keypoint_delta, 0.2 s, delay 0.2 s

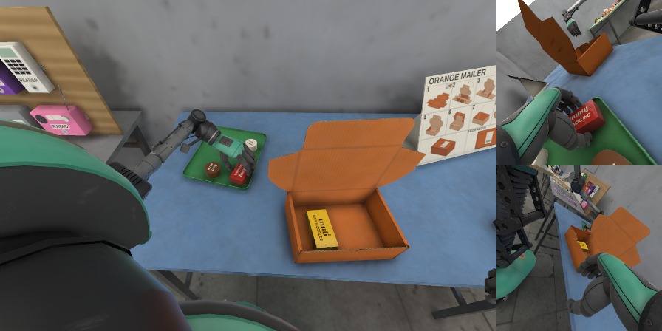R 456 449 55, -17 98 10, -81 -20 55, 57, tips 15 11 124, 21 83 125, 4 83 125, -13 84 122, -27 86 109. L -43 552 474, 27 96 -11, -88 29 38, 55, tips 15 -13 124, 21 -82 126, 4 -83 125, -13 -82 121, -27 -84 109. Base. Head 33 46. Camera 581, -2 74 67, 100 3 0

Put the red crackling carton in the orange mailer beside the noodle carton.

R500500501504501497497499502t500500500i500499500m500500500r500501500l500500501 L500504500505499496497501500t500502500i500501499m500502500r500501500l500500500 B500500500 E500500
